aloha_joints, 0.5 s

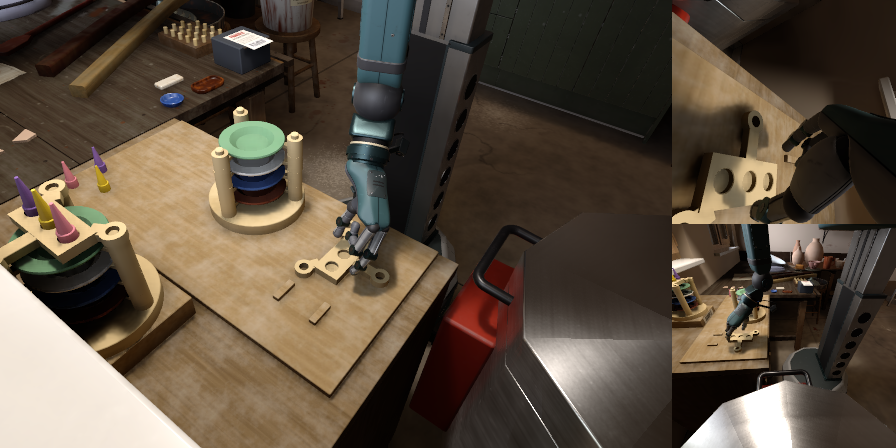R joints -25 81 103 -47 -37, 502 200 777, 33 -25 -91, 58 81 -1, 44, tips 15 6 124, 15 87 125, 7 44 74. Torso joints 832. Camera 912 448 1294, -60 -40 -70, -60 80 5
[-0.442, 1.418, 1.795, -0.821, -0.652, 0.46, 0.015, 0.006, 0.124, 0.015, 0.087, 0.125, 0.007, 0.044, 0.074, 0.832]

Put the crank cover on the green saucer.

[-0.445, 1.531, 1.803, -1.149, -1.016, 0.46, 0.015, 0.006, 0.124, 0.015, 0.087, 0.125, 0.007, 0.044, 0.073, 0.832]
